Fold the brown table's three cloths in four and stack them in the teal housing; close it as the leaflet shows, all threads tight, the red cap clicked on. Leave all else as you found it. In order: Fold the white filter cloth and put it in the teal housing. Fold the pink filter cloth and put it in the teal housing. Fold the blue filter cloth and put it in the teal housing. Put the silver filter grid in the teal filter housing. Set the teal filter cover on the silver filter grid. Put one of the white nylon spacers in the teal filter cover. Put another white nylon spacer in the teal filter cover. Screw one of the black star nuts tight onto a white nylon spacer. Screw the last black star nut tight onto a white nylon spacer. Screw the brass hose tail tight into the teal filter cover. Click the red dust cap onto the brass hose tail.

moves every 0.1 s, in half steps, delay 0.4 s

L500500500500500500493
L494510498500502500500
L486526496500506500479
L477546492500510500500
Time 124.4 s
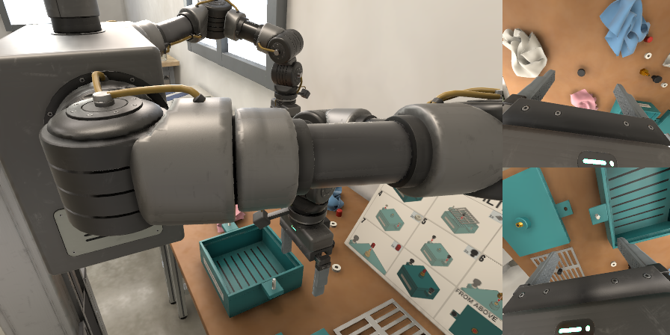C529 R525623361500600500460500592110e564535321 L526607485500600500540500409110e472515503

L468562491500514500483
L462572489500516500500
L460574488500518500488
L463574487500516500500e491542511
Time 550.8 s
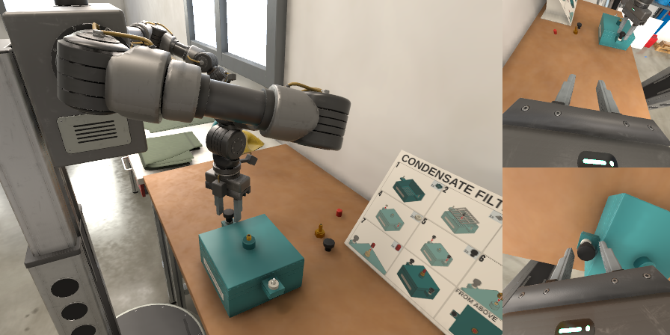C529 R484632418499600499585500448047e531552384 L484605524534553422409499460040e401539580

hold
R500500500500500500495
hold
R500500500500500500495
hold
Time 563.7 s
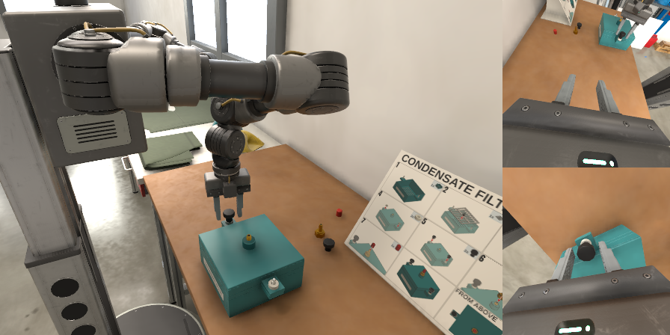C529 R484632418501600498597500523046e532537393 L484605524534553422409499460040e401539580

R530466498500492500500
R555478496500484500500
R575492495502478501500
R584500493502476501500
R584504493502476501500
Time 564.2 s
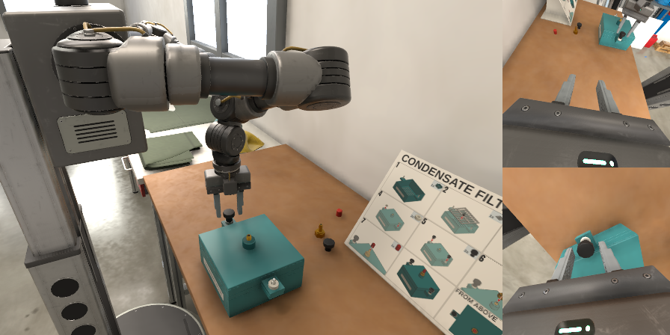C529 R485629418501600498597500523046e532534393 L484605524534553422409499460040e401539580

R583502495500476500500
R580502495500476500500
R580502495501476498500
R583504495503476499500e501486462
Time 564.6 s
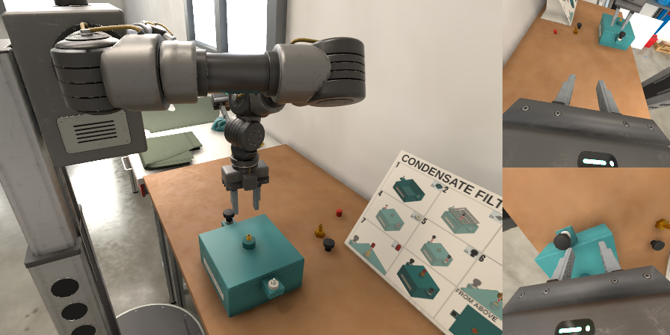C529 R498627417500600499593500536046e535530379 L484605524534553422409499460040e401539580

R584504493502476501500
R584504493500474500500
R581506494500476500500
R575520495501484498500
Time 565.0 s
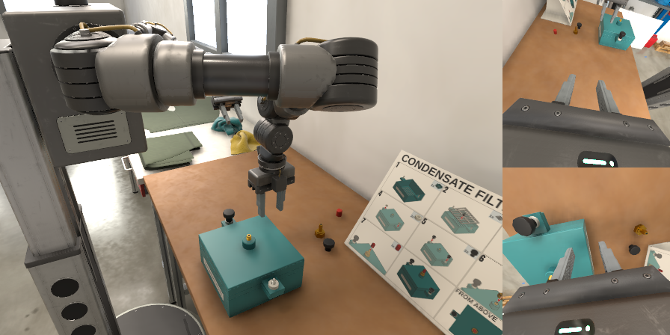C529 R516627416501600499585500553046e535527367 L484605524534553422409499460040e401539580

R569536493501490498500
R562550493
R559556494
R554552495
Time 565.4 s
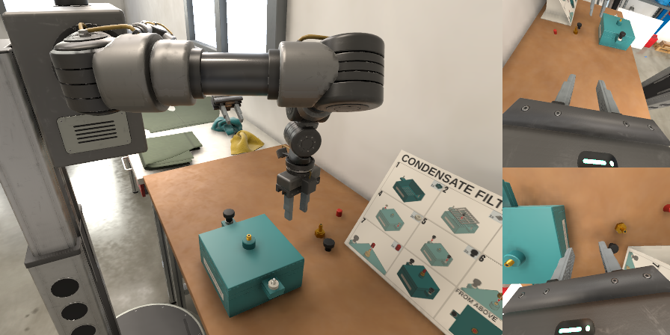C529 R531628415500600499576500565046e535526364 L484605524534553422409499460040e401539580

R549548494
R538536497
R527526496
R514514497
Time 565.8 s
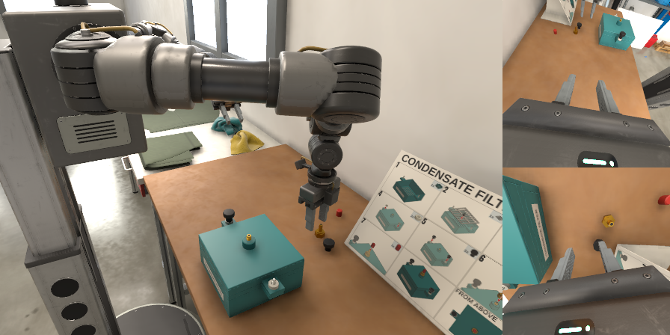C529 R544637414500600500573500568046e535532365 L484605524534553422409499460040e401539580

R506506499500500500500
hold
hold
hold
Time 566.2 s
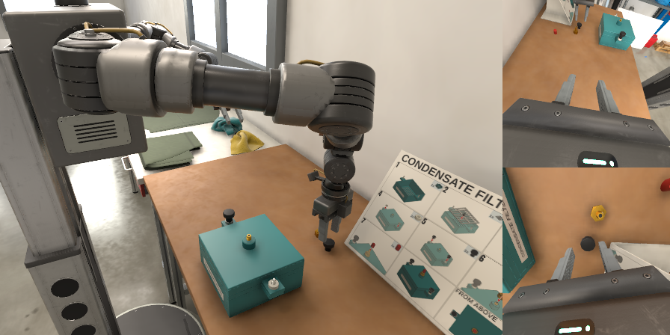C529 R553645413500600500573500568046e535538368 L484605524534553422409499460040e401539580

R500504500
R500512500500500500496
R499520502
R499524502500502500493
R500526500
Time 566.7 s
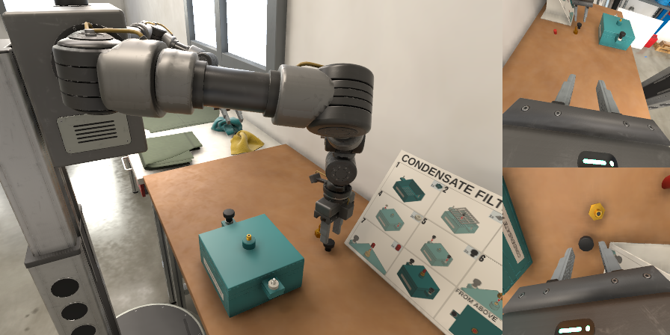C529 R553646413500600500573500568046e535538368 L484605524534553422409499460040e401539580

R500524500
R498520499
R497514501
R500506500
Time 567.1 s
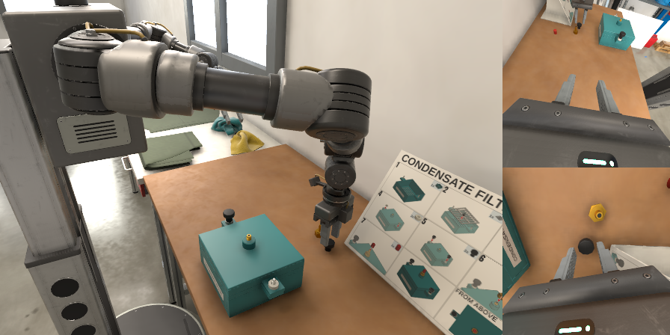C529 R553649413500600500573500568039e534540370 L484605524534553422409499460040e401539580

R502502501
hold
hold
hold
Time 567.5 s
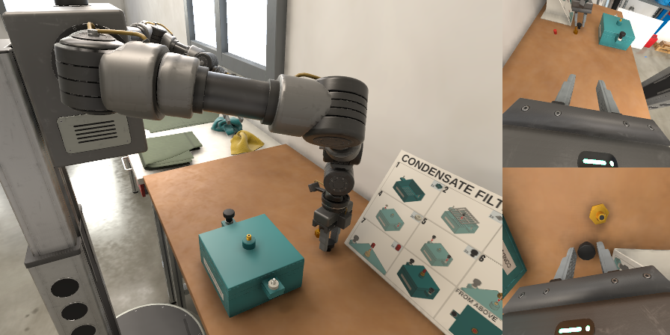C529 R553653413500600500574500567039e534543371 L484605524534553422409499460040e401539580

R500500500500500500493
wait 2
R498500499500500500493
hold
R500500500502500501493
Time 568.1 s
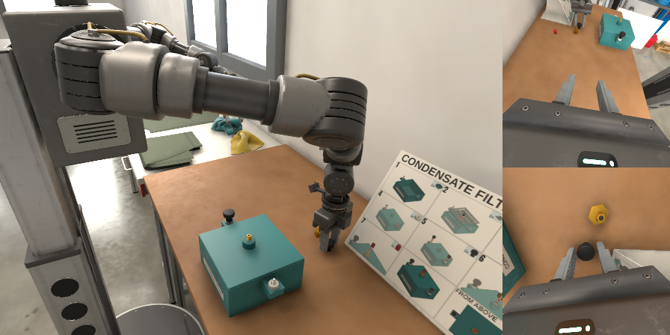C529 R553654413500600500574500568039e534544371 L484605524534553422409499460040e401539580

hold
R500500500500500500500
hold
hold
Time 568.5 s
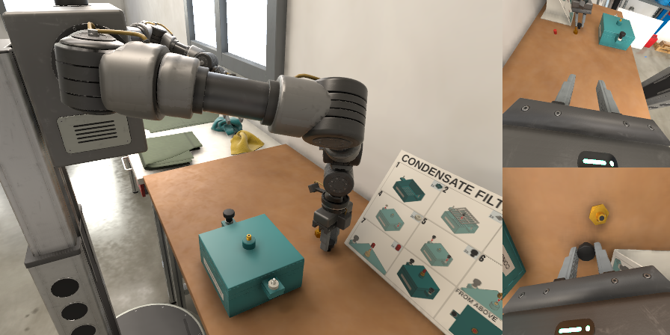C529 R553654413500600500574500568030e534544371 L484605524534553422409499460040e401539580

hold
R500484500
R500466500
R499444497
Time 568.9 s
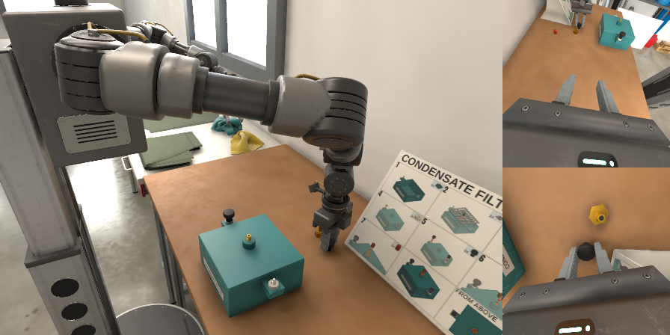C529 R553654413500600500574500568030e534544371 L484605524534553422409499460040e401539580

R494434491
R485436476
R473446461
R467454452
R465454451
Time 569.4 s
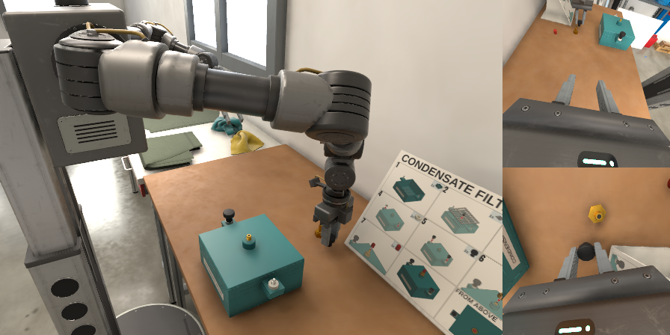C529 R553648413500600500574500568030e535540369 L485605524534553422409499460040e401539580

R465456451
R465458451e490464443
R461466450
R458474448
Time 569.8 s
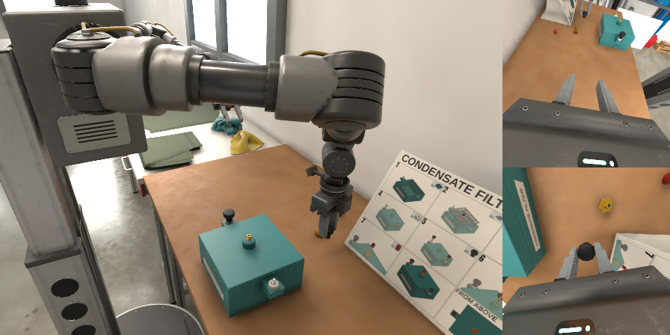C529 R548636407500600500574500568030e535531359 L484605524534553422408499460040e401539580

R453488445
R451494444
R448500444
R447500446
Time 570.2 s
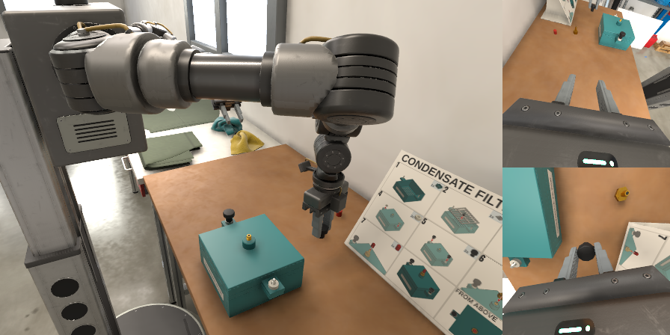C529 R541628397500600500574499568030e533524347 L484605524534553422408499460040e401538580

R447500446e473520436
R450500445e469516439
R450502445e469512441
R450500445
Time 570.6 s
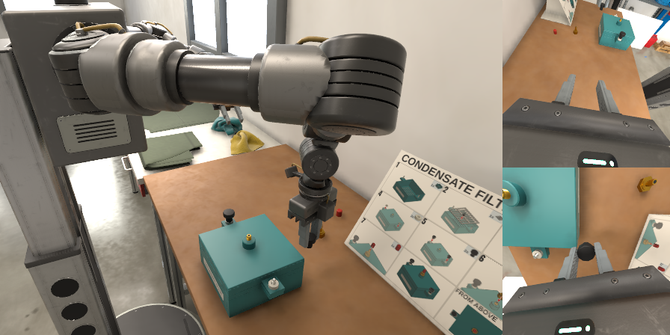C529 R532626386500600500574500568030e529524335 L484605524534553422408499460040e401538580

R452500449
R458502458
R468508469
R477514480
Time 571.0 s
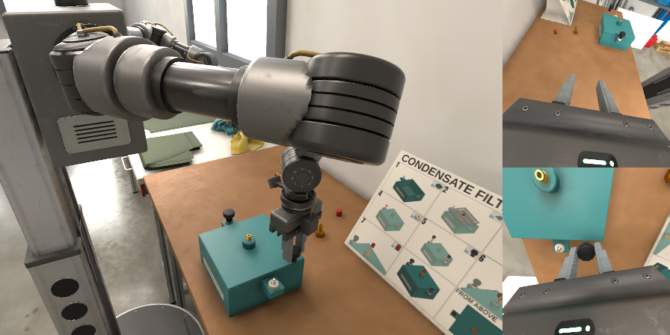C529 R522626375500600500574500568030e523526322 L484605524534553422408499460040e401539580

hold
R497504498
hold
hold
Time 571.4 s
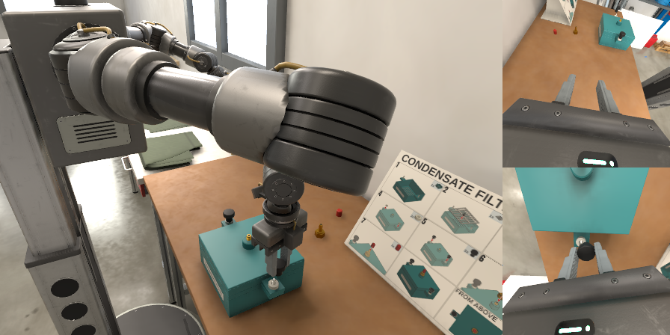C529 R513627366500600500574500568030e517528313 L484605524534553422408499460040e401538580

hold
R500502500
hold
R500504500e497512498
R500506500e496516492
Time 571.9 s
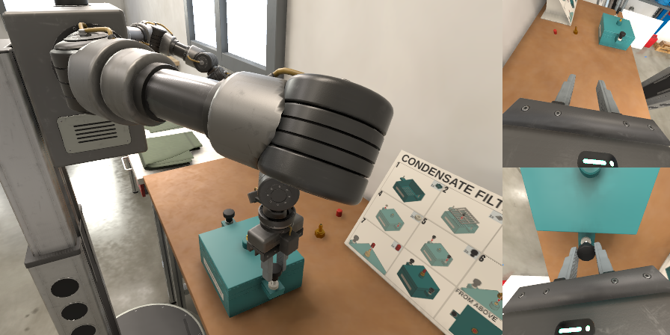C529 R512628365500600500574500568030e516529312 L484605524534553422409499460040e401538580

R500506500
R500506500
R500506500
R500506500
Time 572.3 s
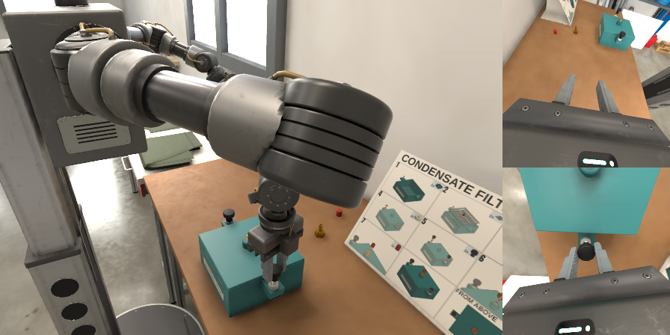C529 R512629365500600500574500568030e516530312 L484605524534553422408499460040e401539580

R500506500
hold
R500504500
R500500500
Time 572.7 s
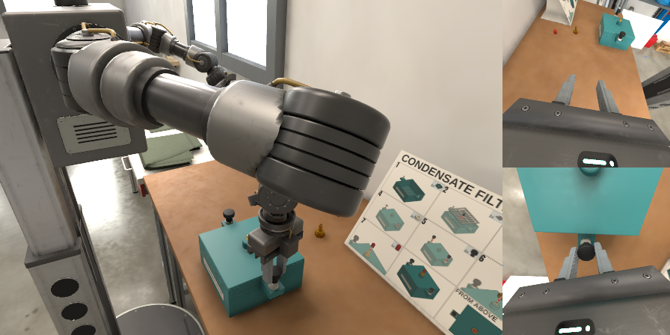C529 R512630365500600500574500568030e516532312 L484605524534553422409499460040e401539580

hold
hold
hold
hold
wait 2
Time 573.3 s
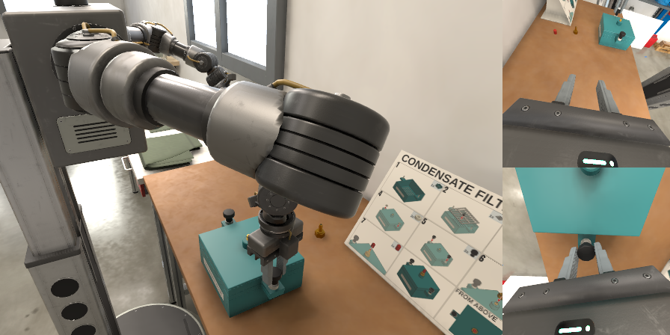C529 R512631365500600500574500568030e516532312 L484605524534553422409499460040e401539580

hold
R500502500
R500504500
R500504500500508500500
R500504500500528500500
R500504500500552500500
R500504500500580500500
R500504500500598500500
R500502500500606500500
R500502500500606500500
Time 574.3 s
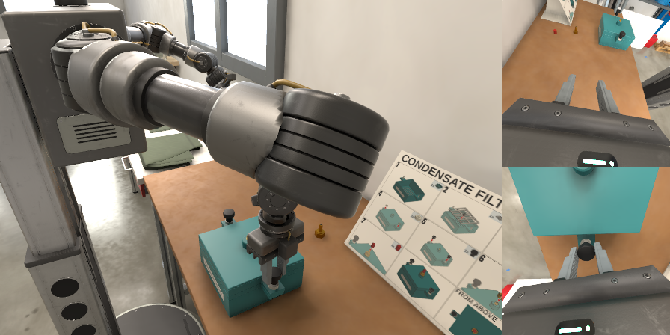C529 R512631365500600500581500558030e516532312 L484605524534553422409499460040e401539580

R500502500500608500500
R500504500500608500500
R500502500500608500500
R500502500500608500500
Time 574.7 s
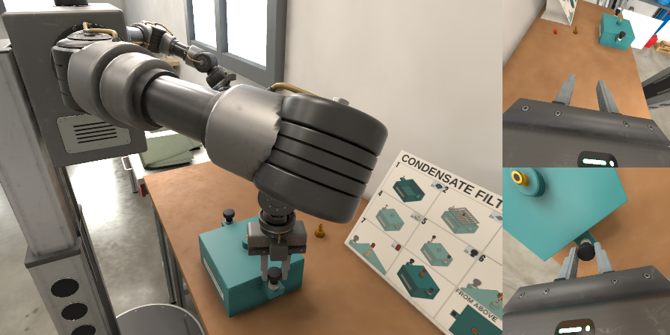C529 R512631365500600500600500497030e516533311 L484605524534553422409499460040e401539580

R500502500500608500500
R500504500500606500500
R500504500500606500500
R500502500500608500500
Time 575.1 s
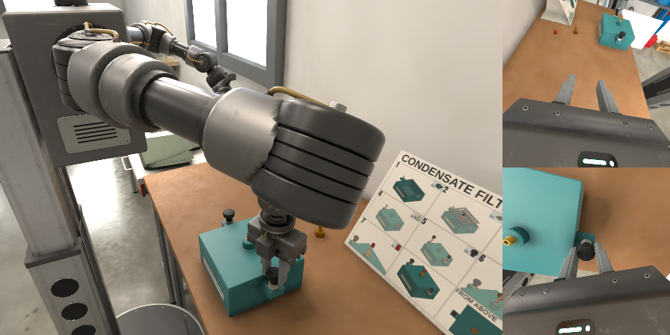C529 R512631365500600500572500430030e515534311 L484605524534553422409499460040e401539580

R500502500500608500500
R500502500499608502500
R499504502499608502500
R499502502500608500500
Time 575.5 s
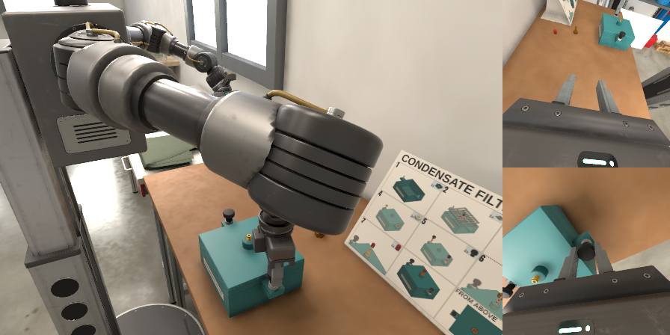C529 R512631365500600501507501400030e514535310 L484605524534553422409499460040e401539580

R499502502500608500500
R499504502499606502500
R499502502499608502500
R499502502499608502500
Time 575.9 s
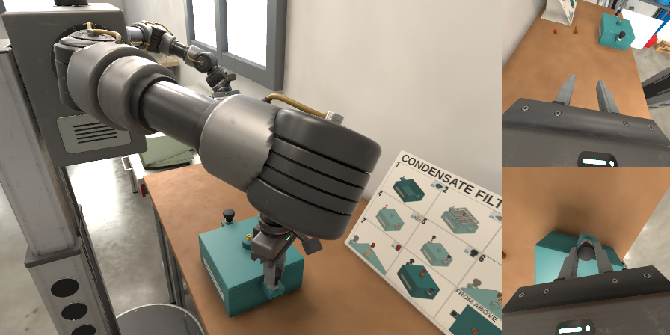C529 R512631365500600500438501422030e514536310 L484605524534553422408499460040e401539580

R499502502502608501500
R499502502502608501500
R499504502502608501500
R499502502502606501500
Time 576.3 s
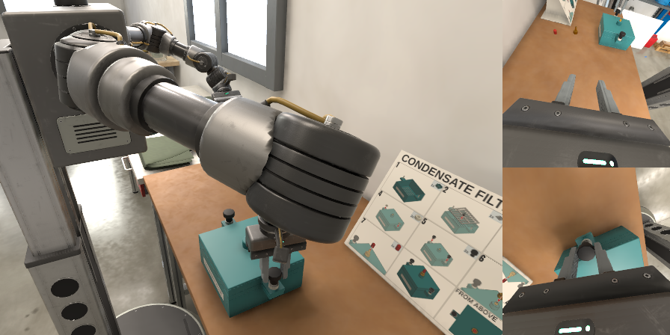C529 R512631365501600500401501484030e514537310 L484605524534553422408499460040e401539580

R499502502502602501500
R500502500502586501500
R500504500502564501500
R502504501502534501500
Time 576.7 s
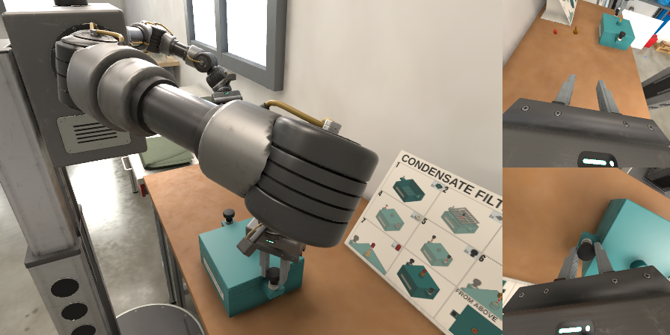C529 R512631365501600500416501555030e514538309 L484605524534553422409499460040e401539580

R502504501502514501500
hold
hold
R500500500500500500510
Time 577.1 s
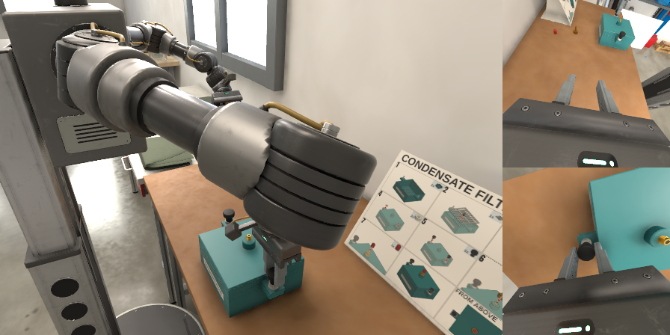C529 R512631365501600500456501590030e513538309 L484605524534553422409499460040e401539580

hold
hold
R499500502502500501500
R499498502502496501500
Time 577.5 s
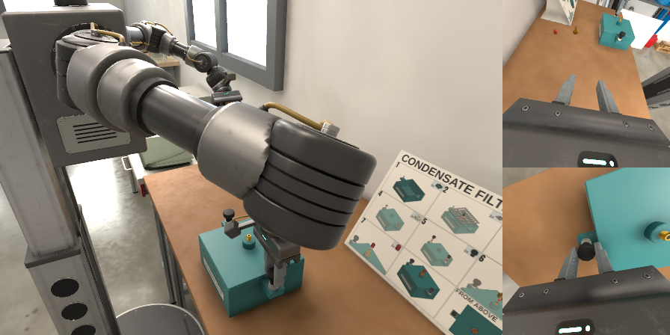C529 R512631365501600500459501591030e513538309 L484605524534553422409499460040e401539580

R499498502500478500500
R500500500500454500500
R500502500500424500500
R500500500500404500500
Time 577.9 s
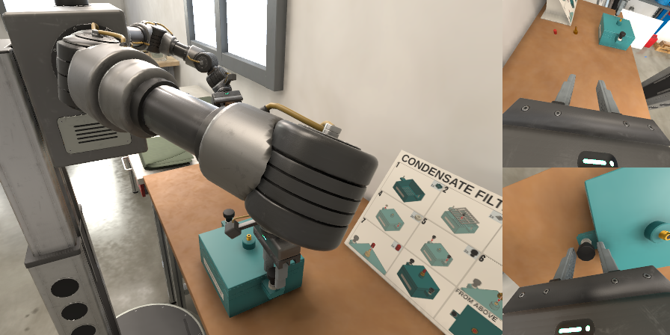C529 R512631365500600500458500591040e513539309 L484605524534553422408499460040e401539580

R500500500500392500500
R498500499500388500500e502494501
R500500500500388500500
R500500500500390500500
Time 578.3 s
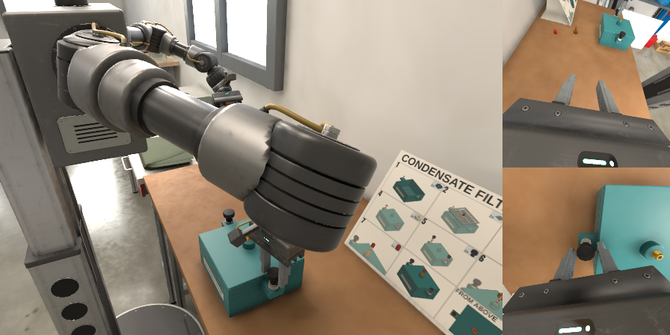C529 R512631365500600500428500569040e513539309 L484605524534553422409499460040e401539580

R500500500500390500500
R501500498500388500500
R500500500500388500500
R500500500500388500500e502498501
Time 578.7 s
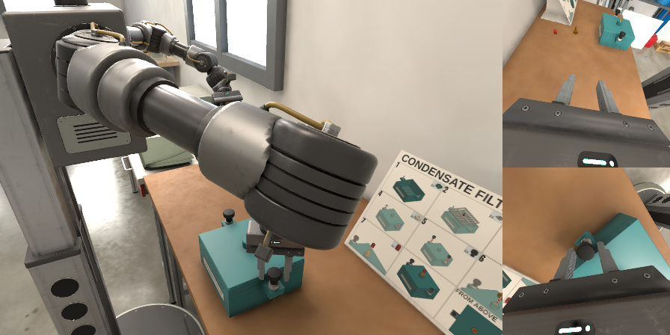C529 R512631365500600500400500500040e513538309 L484605524534553422409499460040e401538580

R500500500501390498500
R500500500501388498500
R498500499500388500500
R498500499500388500500e502496501
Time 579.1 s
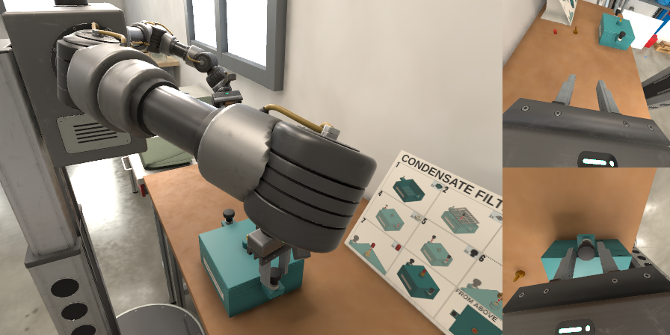C529 R512631365500600500429500430040e513539309 L484605524534553422409499460040e401538580

R500500500500388500500
R500498500500388500500
R500498500500388500500
R500500500500388500500
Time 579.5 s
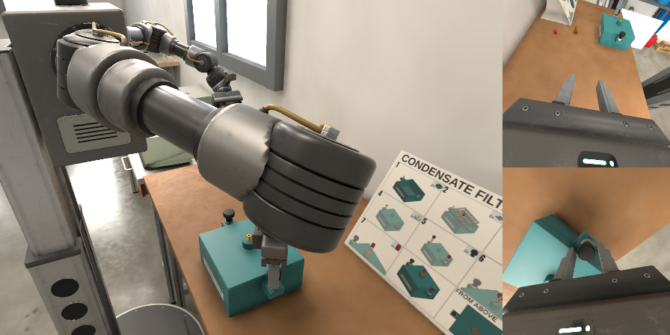C529 R512631365500600500498500400040e513539309 L484605524534553422409499460040e401538580

R500500500500390500500e502498501
R500500500500388500500
R500500500500388500500
R500500500500388500500
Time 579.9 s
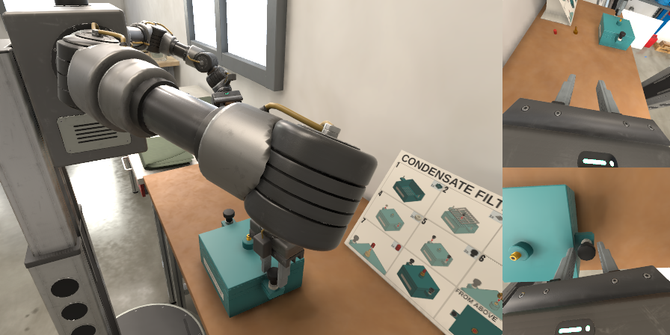C529 R512631365500600500569500427040e513539309 L484605524534553422408499460040e401539580

R500500500502388501500e500494500
R500500500502392501500
R500500500500410500500
R498500499500434500500
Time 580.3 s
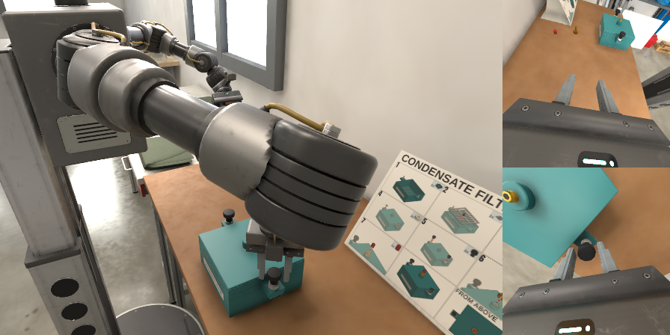C529 R512631365500600500600500495040e514539309 L484605524534553422409499460040e401538580

R500500500500462500500
hold
hold
R500500500500500500460
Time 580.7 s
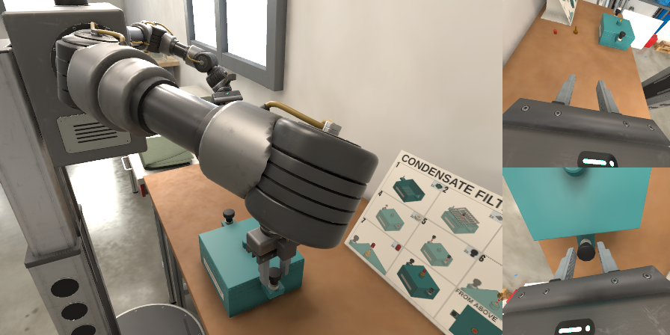C529 R512631365500600500580500559040e514538309 L484605524534553422409499460040e401538580

hold
hold
hold
hold
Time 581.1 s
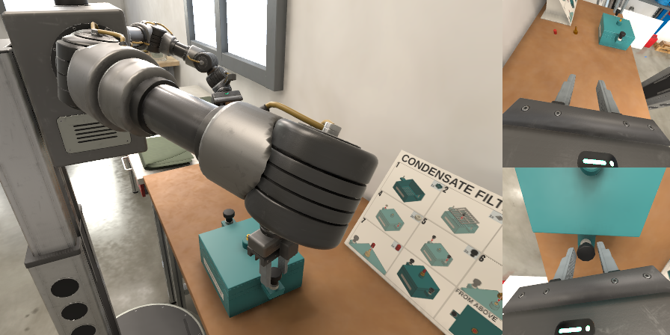C529 R512631365500600500573500568040e514538309 L484605524534553422409499460040e401538580

hold
R500500500500522500500
R500500500500548500500
R500500500500578500500
R500500500500598500500
R500500500500608500500e502496501
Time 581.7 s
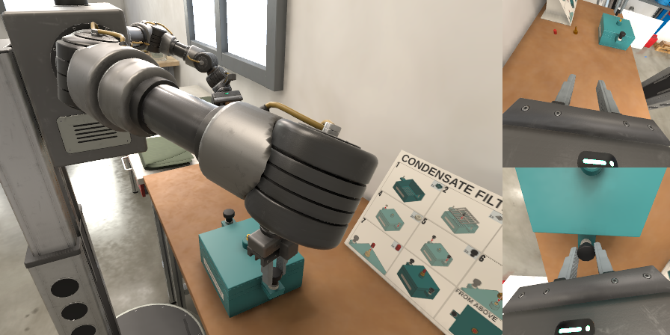C529 R512631365500600500573500568030e514538309 L484605524534553422408499460040e401538580

R500500500500612500500
R500500500500612500500
R500500500500612500500
R500500500500612500500
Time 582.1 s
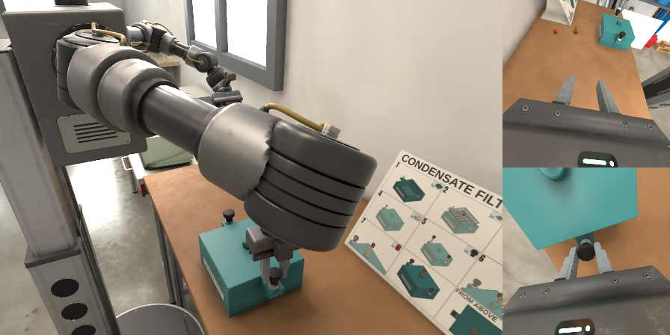C529 R512631365500600500596500527030e513539309 L484605524534553422409499460040e401538580

R498500499500612500500e502494501
R498500499500610500500
R497500501500612500500
R497500501500612500500
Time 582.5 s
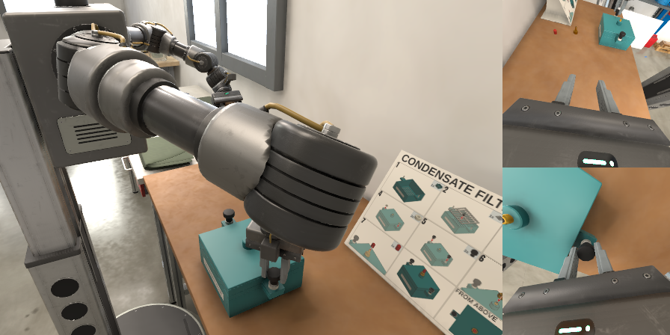C529 R512631365500600500588500453030e513539309 L484605524534553422409499460040e401539580

R499500502500612500500
R499500502499612502500
R499500502500612500500
R499500502500612500500e501498498
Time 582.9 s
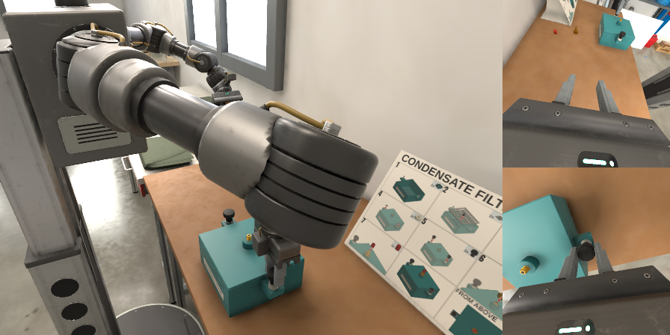C529 R512631365501600500530500405030e513538309 L484605524534553422409499460040e401539580

R499500502502612501500
R499500502502612501500
R499500502500612500500
R499500502500610500500e503496502
